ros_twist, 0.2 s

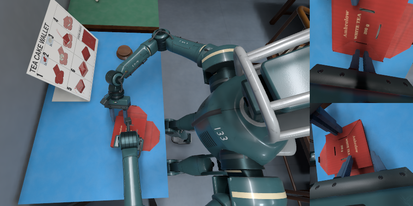R 466 -62 44, -5 65 -75, 98 -12 -18, 50. L 413 57 46, 9 -7 -99, -99 12 -9, 12. Base. Camera 346 161 798, -6 -39 -92, -100 -1 7

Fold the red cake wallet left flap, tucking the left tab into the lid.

right_twist: {linear: {x: 0.000, y: 0.000, z: 0.000}, angular: {x: 0.00, y: 0.00, z: 0.00}}
right_gripper: {position: 0.050}
left_twist: {linear: {x: -0.002, y: -0.003, z: -0.003}, angular: {x: 0.12, y: -0.03, z: 0.03}}
left_gripper: {position: 0.012}
cmd_vel: {linear: {x: 0.000, y: 0.000}, angular: {z: 0.00}}
